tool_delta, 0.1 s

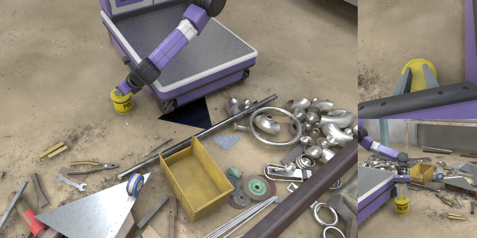R -254 731 756, -56 73 39, 58 0 82, 28. Camera 841, 0 78 63, 100 0 0

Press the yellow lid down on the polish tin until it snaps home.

R494500504500500500500
